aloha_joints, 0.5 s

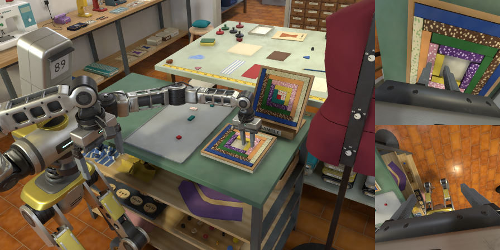R joints 150 17 -119 78 -35 98 -130, 394 -85 369, 0 0 -100, 0 -100 0, 110. L joints 77 61 -71 50 81 -87 -102, 503 553 42, 9 0 -100, -100 -1 -9, 29. Torso joints 321. Base. Camera 1002 -487 927, -51 65 -56, 82 57 -8
[1.340, 1.066, -1.234, 0.877, 1.418, -1.518, -1.773, 0.27, 2.617, 0.303, -2.082, 1.370, -0.606, 1.716, -2.272, 1.00, 0.321, 0.000, 0.000, 0.000]

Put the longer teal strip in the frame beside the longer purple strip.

[1.448, 1.131, -1.224, 0.876, 1.378, -1.719, -1.840, 0.27, 2.617, 0.302, -2.082, 1.370, -0.606, 1.716, -2.272, 1.00, 0.321, 0.000, 0.000, 0.000]
